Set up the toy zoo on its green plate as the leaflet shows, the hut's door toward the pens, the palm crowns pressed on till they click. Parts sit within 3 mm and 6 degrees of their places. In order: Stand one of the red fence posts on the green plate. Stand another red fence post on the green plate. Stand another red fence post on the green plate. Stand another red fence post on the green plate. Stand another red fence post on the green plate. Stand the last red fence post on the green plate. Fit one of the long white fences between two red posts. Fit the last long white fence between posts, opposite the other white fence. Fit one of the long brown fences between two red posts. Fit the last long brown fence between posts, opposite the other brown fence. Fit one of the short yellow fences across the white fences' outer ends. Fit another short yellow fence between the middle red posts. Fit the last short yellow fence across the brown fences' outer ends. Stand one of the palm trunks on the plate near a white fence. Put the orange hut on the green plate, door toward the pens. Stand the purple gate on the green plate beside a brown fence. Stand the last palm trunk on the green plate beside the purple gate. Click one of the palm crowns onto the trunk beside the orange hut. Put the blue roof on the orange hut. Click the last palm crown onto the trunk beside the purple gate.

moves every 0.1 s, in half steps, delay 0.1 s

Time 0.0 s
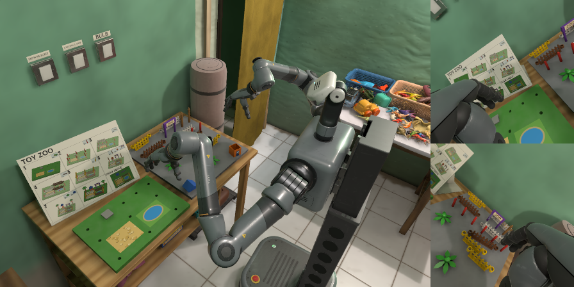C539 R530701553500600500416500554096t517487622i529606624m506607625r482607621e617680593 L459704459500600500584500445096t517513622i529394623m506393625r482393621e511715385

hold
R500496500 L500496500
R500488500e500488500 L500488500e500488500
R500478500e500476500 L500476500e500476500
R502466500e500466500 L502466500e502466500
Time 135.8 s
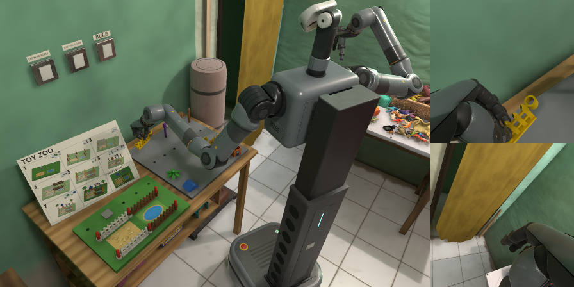C539 R653654619500600500492500600096t517487622i529606623m506607625r482607621e705657543 L419740549498600501584503445000t518461623i524443624m506448624r486457556e506707477

L544502402498484498500
L542502400498484498500
L537502397498482496500
L531502397500480496500
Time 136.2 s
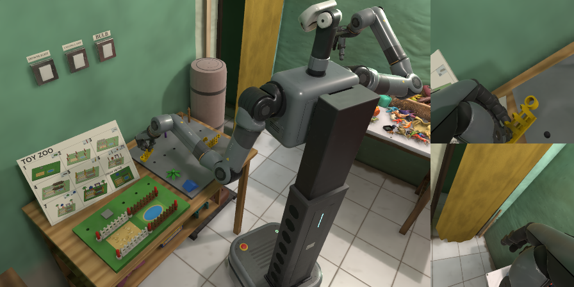C539 R653654619500600500492500600096t517487622i529606623m506607625r482607621e705657543 L428740527499600501590501456000t517461623i524443624m506448624r486457556e519710463

L521502395500478498500
L513502392498476498500
L503502392498472498500e527486443
L493502394498470498500e516482445
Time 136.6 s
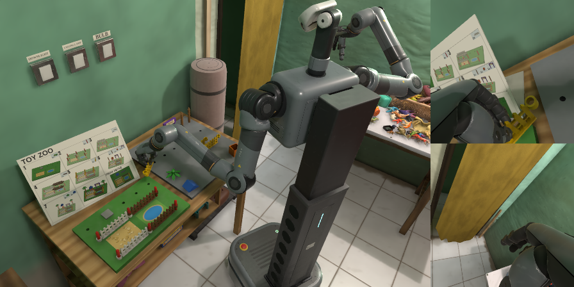C539 R653654619500600500492500600096t517487622i529606623m506607625r482607621e705657543 L431740504500600501596500474000t518461623i524443624m506448624r486457556e529708451

L481500395500470498500
L474500397500470500500
L470502397498468500500
L468502399498468500500
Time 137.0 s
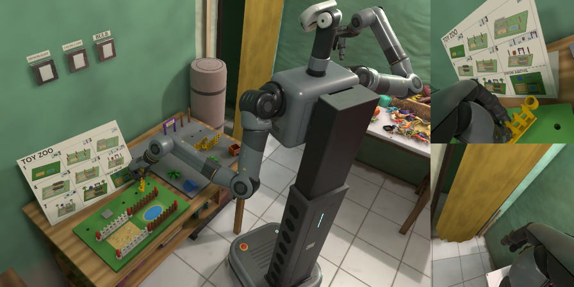C539 R653654619500600500492500600096t517487622i529606623m506607625r482607621e705657543 L425740481500600500600500497000t517461623i524443624m506448624r486457556e531706446

L468500399498468500500
L468500399498468500500
L468498397500466500500
L468498399500466500500
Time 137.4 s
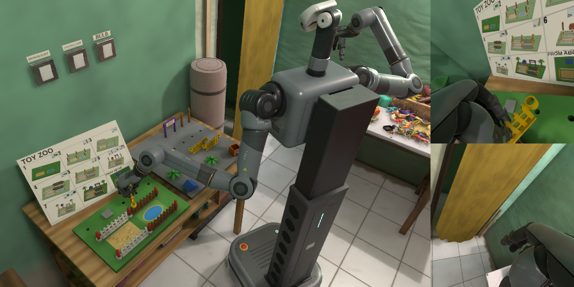C539 R653654619500600500492500600096t517487622i529606623m506607625r482607621e705657543 L418740458501600500598499522000t518461623i524443624m506448624r486457556e528705444

L468500399498468500500
L468500399498468500500
L468500399498468500500
L468500401498468500500
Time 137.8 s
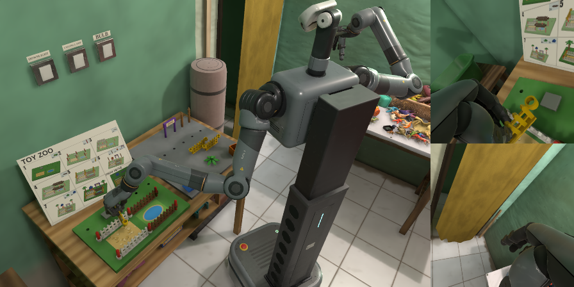C539 R653654619500600500492500600096t517487622i529606623m506607625r482607621e705657543 L411741436502600500589498545000t518461623i524443624m506448624r486457556e521703443

L470498407498470500500t501480492i499510496m500513493e459482486
L474500417498474500500
L482510445498482500500
L493518474
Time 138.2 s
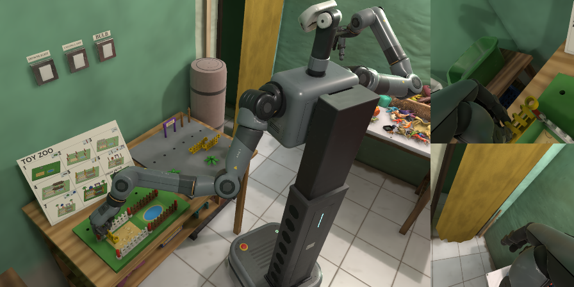C539 R653654618500600500492500600096t517487622i529606623m506607625r482607621e705657543 L405742419502600500579498561000t517461623i524444624m506448624r486457556e513700441

L498514492500498502500
L500504500
hold
L500500502498500500500
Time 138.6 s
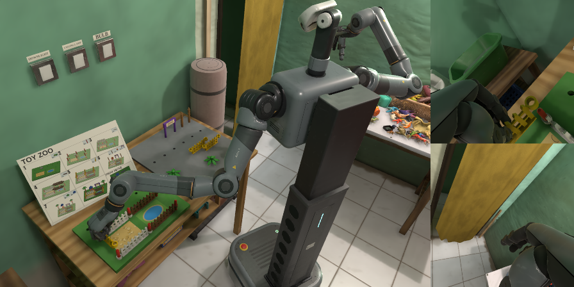C539 R653654619500600500492500600096t517487622i529606623m506607625r482607621e705657543 L405743418501600500579499562000t517461623i524444624m506448624r486457556e513700441

L500500500
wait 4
L502500500
hold
hold
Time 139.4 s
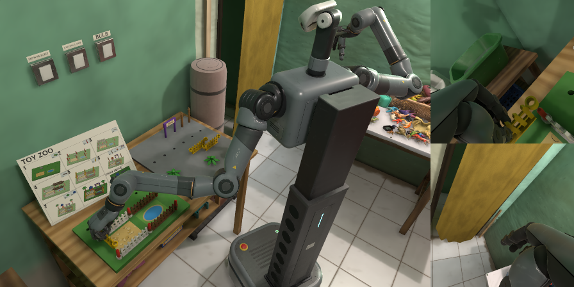C539 R653654619500600500492500600096t517487622i529606623m506607625r482607621e705657543 L405743418502600500579499562000t517461623i524444624m506448624r486457556e513700441

hold
L498510498506496498500
L496524498510494498500
L496534500
L498536500502498500500
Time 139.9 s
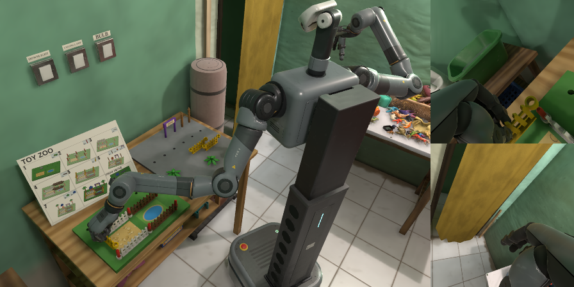C539 R653654619500600500492500600096t517487622i529606623m506607625r482607621e705657543 L405748417502600504577495564000t517461623i524444624m506448624r486457556e512700443

L500526500
L502514500
L502510500
L500510500
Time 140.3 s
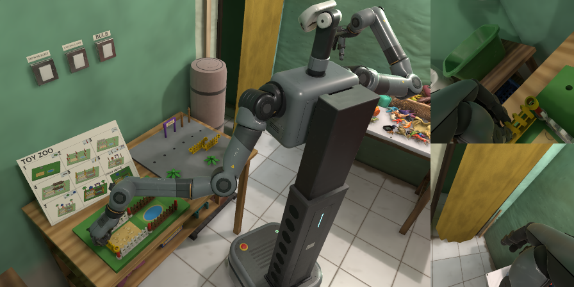C539 R653654619500600500492500600096t517487622i529606623m506607625r482607621e705657543 L405752417502600505577495564000t517461623i524444624m506448624r486457556e511700444

L500506500504502504500
L500500500508502508500
L502500498
L500502498502500504500
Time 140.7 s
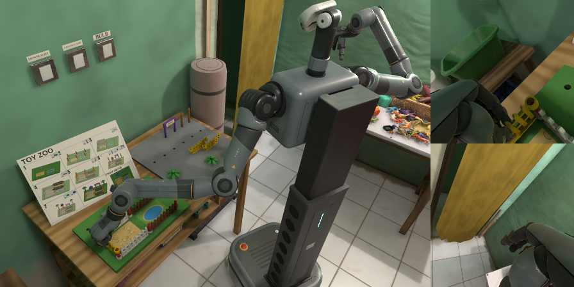C539 R653654619500600500492500600096t517487622i529606623m506607625r482607621e705657543 L405753418499600508577496563000t517461623i524444624m506448624r486457556e513701443

L500506498
L500508500
L502504500498500498500
L504502498
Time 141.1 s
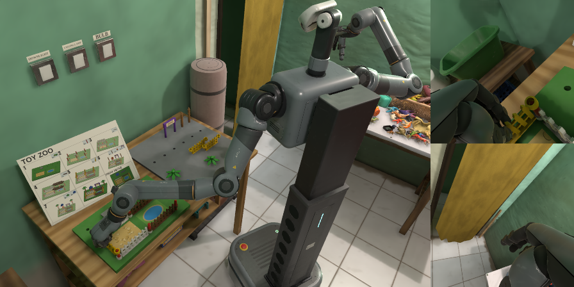C539 R653654619500600500492500600096t517487622i529606623m506607625r482607621e705657543 L405754417498600508577496563000t517461623i524444624m506448624r486457556e513701444

L502502498498500496500
L500504500496500496500
L498502502496500496500
L498506502498500496500
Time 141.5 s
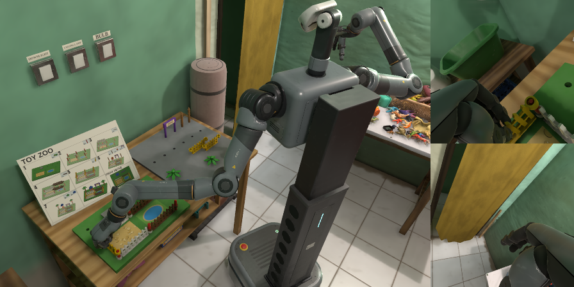C539 R653654619500600500492500600096t517487622i529606623m506607625r482607621e705657543 L405755417501600506577496563000t517461623i524444624m506448624r486457556e512701444

L496514502498500498500
L498522502
L500516500
hold
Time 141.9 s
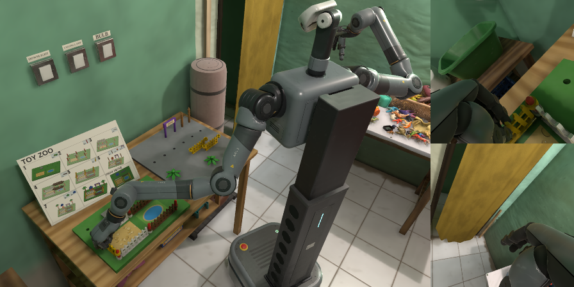C539 R653654619500600500492500600096t517487622i529606623m506607625r482607621e705657543 L405758417502600505577495563000t517461623i524444624m506448624r486457556e511701445

hold
Lt501484493i500507497m500510494
Lt500494498i500502499m500503498
Lt500501500i500499500m500499500
Lt500501500i500499500m500499500
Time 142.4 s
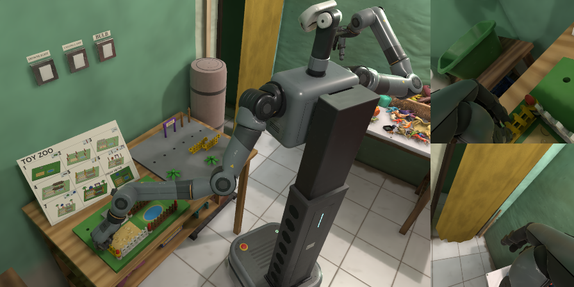C539 R653654619500600500492500600096t517487622i529606623m506607625r482607621e705657543 L405758417502600505577495563002t517464623i524443624m506447624r486457556e511701445

Lt500501500i500498500m500498500
Lt500502500i500498500m500498500
Lt500505500i501494500m500492500r500501502
Lt500508500i501493500m500490500r500502505
Lt499505500i500495500r500503506
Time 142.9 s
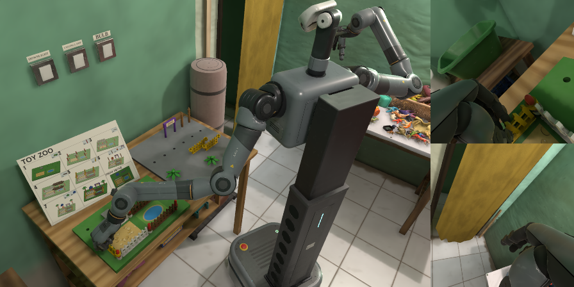C539 R653654619500600500492500600096t517487622i529606623m506607625r482607621e705657543 L405758417502600505577495563013t517468623i525437624m506439624r487458558e511701445

Li500499501r500502507
L500498500i500500501r500501505
L500488500r500500504
L500472502
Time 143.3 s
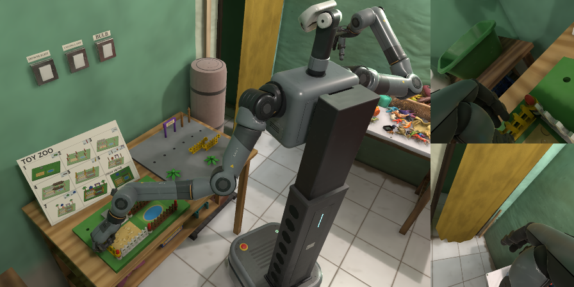C539 R653654619500600500492500600096t517487622i529606623m506607625r482607621e705657543 L405758417502600505577495563019t516471623i525435625m506435624r487460565e511701445

L505448514500504500500
L515434529500510500500
L530452557500516500500
L542478582500524500500
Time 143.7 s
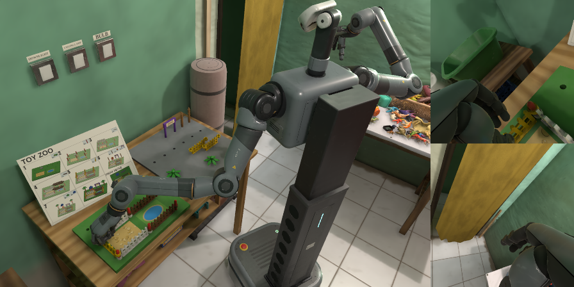C539 R653654619500600500492500600096t517487622i529606623m506607625r482607621e705657543 L407747422502600504580496560019t516471623i525435625m506435624r487460566e517702443

L548494596500528500500e560516505
L550500598500528500500e558514505
L550502596500528500500e554514508
L550502596500528500500e548504494
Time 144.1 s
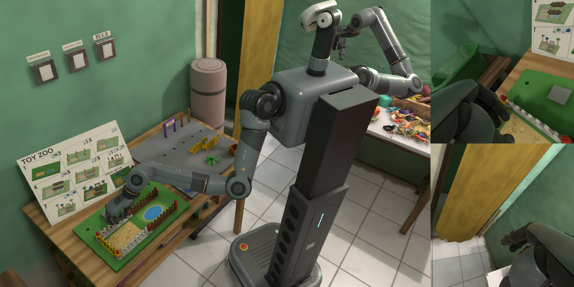C539 R653654619500600500492500600096t517487622i529606623m506607625r482607621e705657543 L418745442502600503590497543019t516471623i525435625m506435624r487460566e529706445

L550502598502528500500e543490476
L550502596502528500500e534482463
L550502596502528500500e527484469
L550502598500528500500e517482469
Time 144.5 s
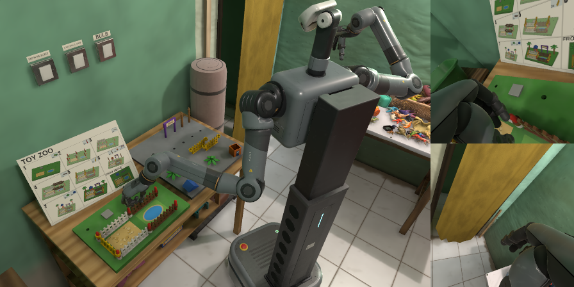C539 R653654619500600500492500600096t517487622i529606623m506607625r482607621e705657543 L429745463501600503597498523019t516471623i525435625m506435624r487460566e538703439

L550502598500528500500e513486479
L550502596500530500500e512496495
L550502596502530500500e512504507
L550502596502528500500e508506510
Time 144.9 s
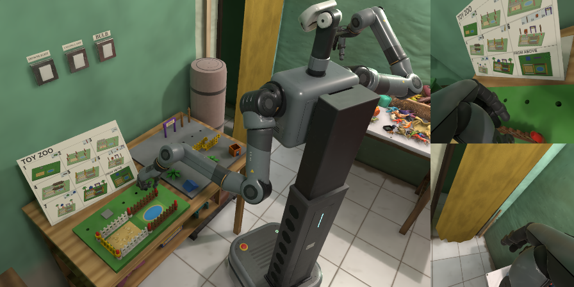C539 R653654619500600500492500600096t517487622i529606623m506607625r482607621e705657543 L440745484501600502600499502019t516471623i525435625m506435624r487460566e541702437

L550500596500526500500e501506512
L550500596500528500500
L548500596500528500500
L548502596500528500500
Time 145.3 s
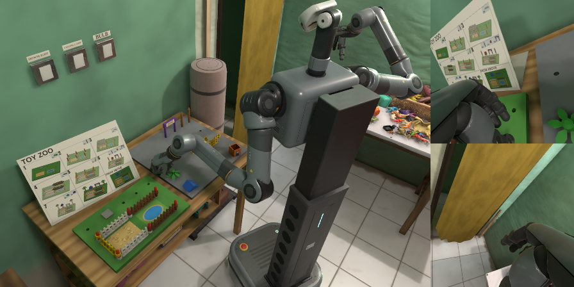C539 R653654619500600500492500600096t517487622i529606623m506607625r482607621e705657543 L451745505501600502598499481019t516471623i525435625m506435624r487460566e541704440

L550502596500528500500
L548500596500528500500
L548500594500528500500
L548500594500528500500
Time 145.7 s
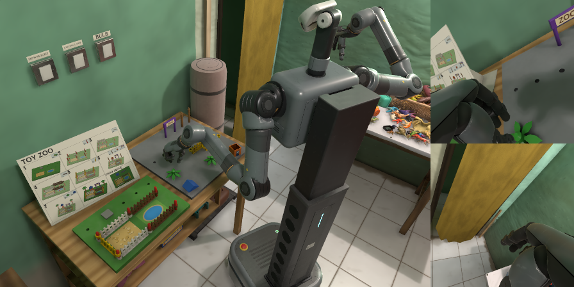C539 R653654619500600500492500600096t517487622i529606623m506607625r482607621e705657543 L462745526501600501592500461019t516471623i525435625m506435624r487460566e538707446

L550500596502526500500
L550498596502526500500e472512537
L550500594500528500500
L548502592500528500500
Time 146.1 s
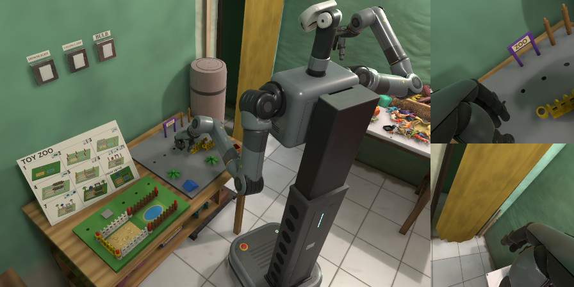C539 R653654619500600500492500600096t517487622i529606623m506607625r482607621e705657543 L474745549500600501581500441019t516471623i525435625m506435624r487460566e532710454

L542508586500524500500
L537516572502520500500
L522522543502512500500
L509526516
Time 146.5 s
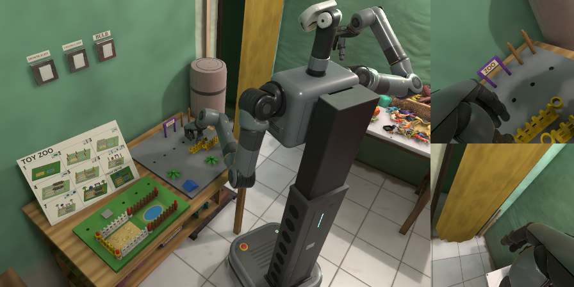C539 R653654619500600500492500600096t517487622i529606623m506607625r482607621e705657543 L482748564500600501571500430019t516471623i525435625m506435624r487460566e529711463

L502516502502502500500
hold
L498500498
hold
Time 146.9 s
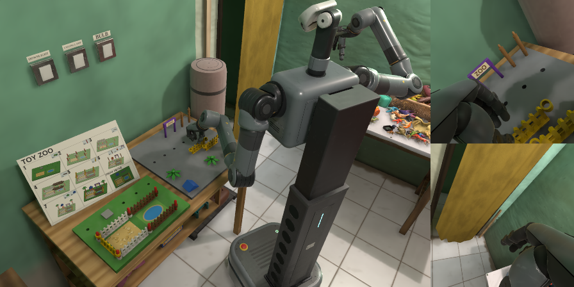C539 R653654619500600500492500600096t517487622i529606623m506607625r482607621e705657543 L482751565500600501571501429019t516471623i525435625m506435624r487460566e529711463

hold
hold
L498508502i500501500
L498516502498500500500t501495499i500504499m500502499r500500499
L498526502t500499501i500502500m500502501r500500501
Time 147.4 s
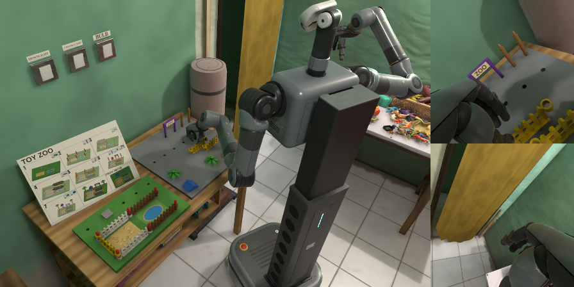C539 R653654619500600500492500600096t517487622i529606623m506607625r482607621e705657543 L482752565500600501571501429018t516471623i525436625m506435624r487460566e529712463

L498534502t501496500i500502500m500502500r500500499
L500530500t501490497i500506498m500505498r500500498
L500520500t500501500i500501500m500501500r500500501
L500510500t499503501i500498501r500500501
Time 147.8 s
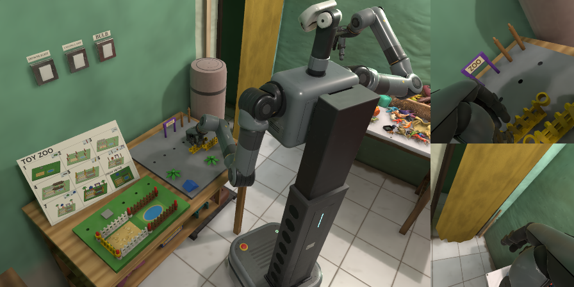C539 R653654619500600500492500600096t517487622i529606623m506607625r482607621e705657543 L482758565500600500571500429006t518463622i525441623m506439623r487460565e530712463

Lt499506502
hold
hold
Lt500496500i500504500m500503500
Lt500494500i499506500m500505500
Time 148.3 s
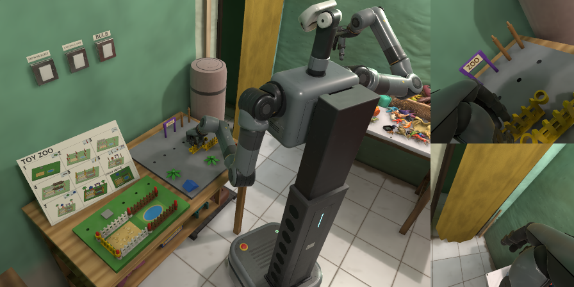C539 R653654619500600500492500600096t517487622i529606623m506607625r482607621e705657543 L482759565500600500571500429011t516467624i525440625m506440625r487460567e530712463

Lt500494500i499507500m500505500
Lt500494500i499507499m500505500
Lt500494500m500505500
Lt501500499i500502499m500505500
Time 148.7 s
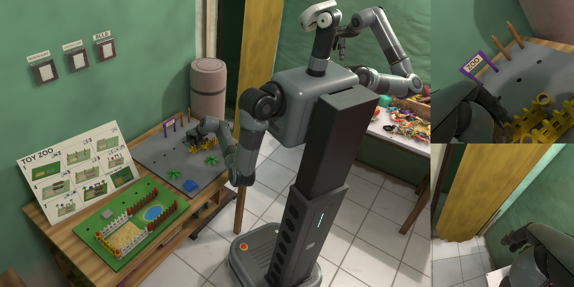C539 R653654619500600500492500600096t517487622i529606623m506607625r482607621e705657543 L482759565500600500571500429002t516463625i524445625m506445625r487460567e530712463

Lt502489496i499507498m500504498r500500499
Lt503479492i499511496m500507495r500500497
Lt504472488i499515494m500509494
Lm500510494r500500497
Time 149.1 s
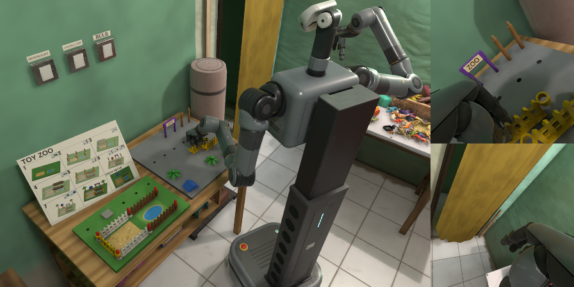C539 R653654619500600500492500600096t517487622i529606623m506607625r482607621e705657543 L482759565500600500571500429000t516461624i524445625m506446624r487460564e530712463

Li499516493m500511494r500500497
Lt504474489r500500497
Lr500500497
L500498500
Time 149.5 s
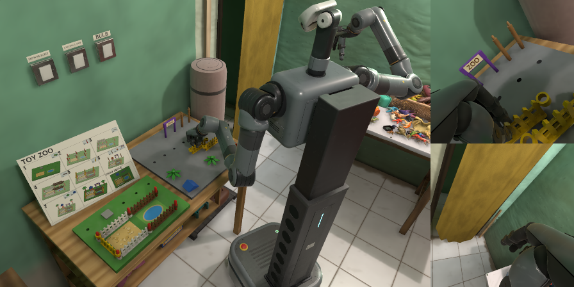C539 R653654619500600500492500600096t517487622i529606623m506607625r482607621e705657543 L482759565500600500571500429000t516461623i524445625m506446624r487460561e530712463

L500488500r500499497
L500472500
L498446498
L496426494500496500500r500499499
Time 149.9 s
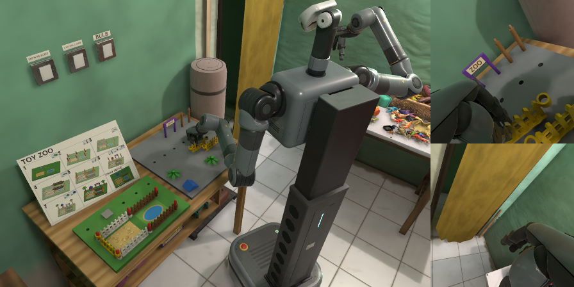C539 R653654619500600500492500600096t517487622i529606623m506607625r482607621e705657543 L482752565500600501571500429000t516461624i524445625m506446624r487459558e529712463

L487426469500488500500
L477440441500478500500
L468466419500468500500e516492459
L464490408500464500500e512488448
